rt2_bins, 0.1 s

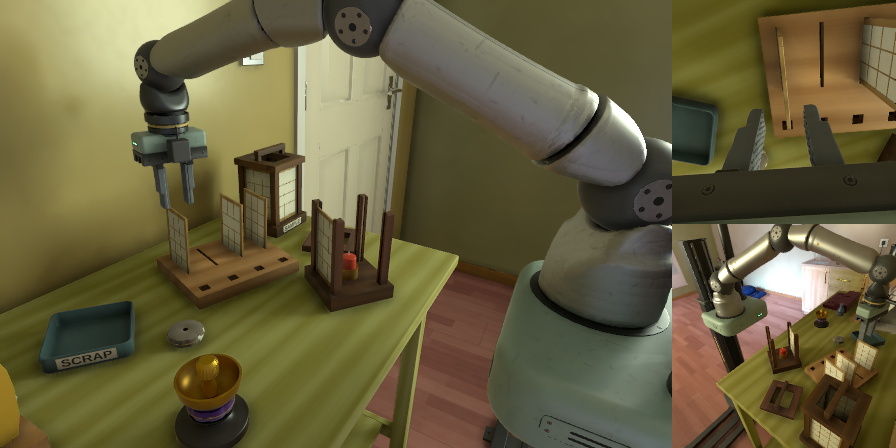R 710 116 168, 0 0 -100, -32 -95 0, 32. Base. Camera 122 605 442, 43 -81 -40, -87 -49 4

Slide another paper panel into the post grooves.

0 128 128 128 128 128 128 181 128 128 128
